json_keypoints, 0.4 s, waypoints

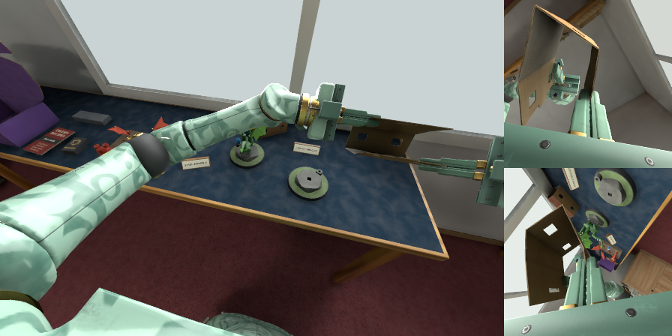R 503 -261 266, 42 78 -46, -73 0 -68, 1. L 556 -142 314, 3 -100 -3, 67 0 74, 0. Base. Camera 177 19 548, 62 16 -77, 25 -97 0
{"right": {"points": [452.6, -355.2, 320.6, 510.8, -261.1, 273.1, 495.4, -261.0, 258.9]}, "left": {"points": [551.7, -22.5, 317.6, 562.7, -142.4, 321.6, 549.0, -142.4, 306.5]}, "base": [0.0, 0.0, 0.000]}

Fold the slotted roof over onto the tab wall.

{"right": {"points": [458.7, -353.4, 331.6, 502.4, -260.5, 268.6, 484.3, -260.5, 259.4]}, "left": {"points": [559.3, -23.7, 320.6, 564.7, -143.8, 328.0, 558.4, -143.5, 308.7]}, "base": [-0.1, 0.0, 0.000]}
